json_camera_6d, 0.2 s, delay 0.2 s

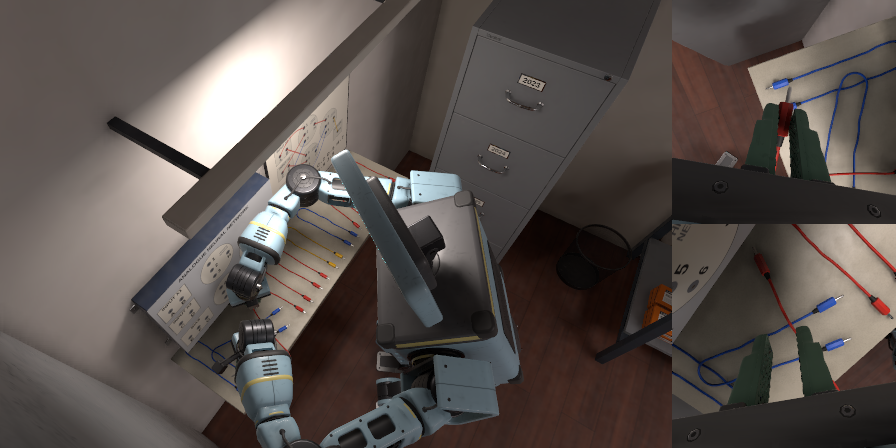R -249 228 1278, -7 41 91, 93 -29 21, 22. L -249 384 1123, -32 63 71, -43 -76 48, 11. Base. Camera 1346, 1 -54 -84
{"right": {"position": [-0.249, 0.228, 1.278], "rotation": [-0.351, -0.865, 0.359, 0.934, -0.294, 0.206], "gripper": 0.022}, "left": {"position": [-0.249, 0.384, 1.123], "rotation": [-0.842, 0.149, -0.518, -0.432, -0.761, 0.484], "gripper": 0.011}, "base": [0.000, 0.000, 0.000]}

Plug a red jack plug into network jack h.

{"right": {"position": [-0.249, 0.228, 1.278], "rotation": [-0.351, -0.865, 0.359, 0.934, -0.294, 0.206], "gripper": 0.022}, "left": {"position": [-0.249, 0.384, 1.123], "rotation": [-0.842, 0.149, -0.518, -0.432, -0.761, 0.484], "gripper": 0.000}, "base": [0.000, 0.000, 0.000]}
